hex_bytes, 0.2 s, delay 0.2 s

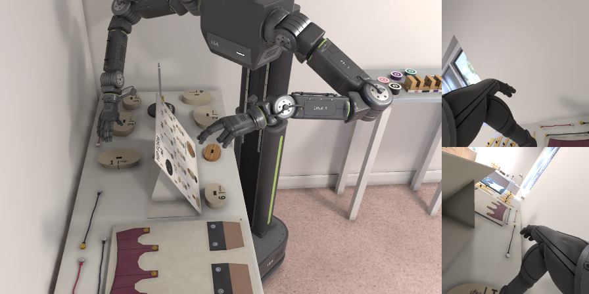R -358 944 1305, 12 98 -15, -14 -13 -98, 81, tips 13 -27 93, 18 105 94, 4 106 95, -10 107 91, -25 102 74. L 6 682 917, -59 79 -13, 65 57 50, 81, tips 13 10 103, 20 -89 104, 5 -89 105, -8 -33 56, -18 -33 50. Base. Camera 1124, 2 60 80, 100 -4 0

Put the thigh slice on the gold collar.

76E74491286D85C7570008008008008008008008008008008008008008008008008028037FC800800800000800800800800800800800800800800800800800800800800800800
